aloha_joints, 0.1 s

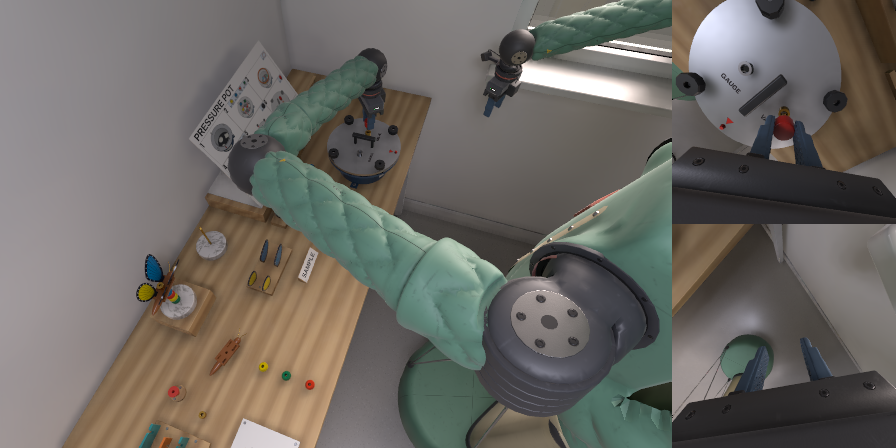R joints 91 76 -115 121 -103 69 40, 587 -445 177, 0 1 -100, 13 -99 -1, 45. L joints 80 13 -99 81 81 -77 142, 803 -127 156, 0 0 -100, 95 -32 0, 26. Torso joints 838. Base. Camera 126 475 1073, 42 -28 -86, -61 -79 -4
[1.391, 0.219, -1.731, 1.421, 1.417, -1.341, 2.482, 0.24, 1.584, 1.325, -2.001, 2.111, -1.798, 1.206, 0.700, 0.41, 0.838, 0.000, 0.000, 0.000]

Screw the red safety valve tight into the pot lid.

[1.388, 0.219, -1.731, 1.417, 1.415, -1.339, 2.479, 0.01, 1.584, 1.325, -2.001, 2.111, -1.798, 1.206, 0.700, 0.41, 0.838, 0.000, 0.000, 0.000]
